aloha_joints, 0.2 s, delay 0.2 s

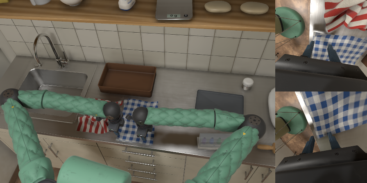R joints 88 38 -91 132 84 -91 8, 537 -44 80, 5 -1 -100, 100 -6 5, 46. L joints 98 45 -102 134 -94 81 -5, 547 110 81, 5 0 -100, 100 -7 5, 46. Torso joints 675. Base. Camera -120 -258 1351, 58 19 -79, 20 -98 -10
[1.718, 0.793, -1.780, 2.343, -1.634, 1.421, -0.093, 0.42, 1.532, 0.656, -1.581, 2.311, 1.466, -1.580, 0.146, 0.42, 0.675, 0.000, 0.000, 0.000]

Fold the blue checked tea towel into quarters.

[1.714, 0.792, -1.778, 2.364, -1.631, 1.429, 0.000, 0.42, 1.529, 0.676, -1.580, 2.315, 1.469, -1.572, 0.058, 0.42, 0.675, 0.000, 0.000, 0.000]
